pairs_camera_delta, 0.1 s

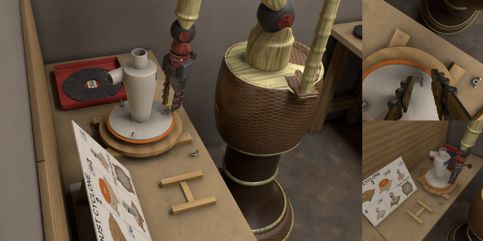R -36 -66 1410, -16 78 61, 79 46 -39, 34. Camera 992, 5 -76 -65

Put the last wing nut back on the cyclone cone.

position x=+34 y=+8 z=-22 rotation rx=+0.8 ry=+3.8 rz=+1.7
